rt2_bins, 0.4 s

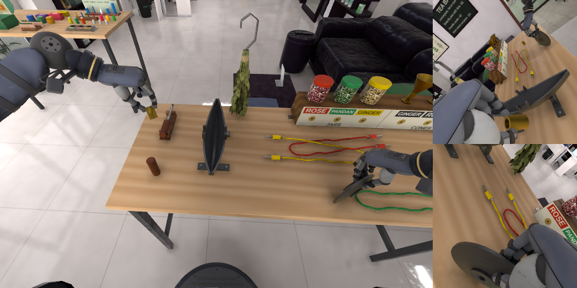R 393 -418 110, -4 -3 -100, 86 51 -5, 8, tips 16 29 123, 21 52 125, 3 51 124, -12 48 121, -27 49 109. L 540 202 255, 8 -27 -96, -14 95 -28, 9, tips 15 -29 124, 16 -62 125, 7 -45 63, -10 -43 56, -22 -42 51. Base. Camera 126 1 588, 64 1 -77, 1 -100 0

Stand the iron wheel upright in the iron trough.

0 119 139 131 98 106 130 255 128 128 128 128 128 128 128 128 128 128 128 128 128 128 128 128 128 128 128 128 128 255 128 128 128 128 128 128 128 128 128 128 128 128 128 128 128 128 128 128
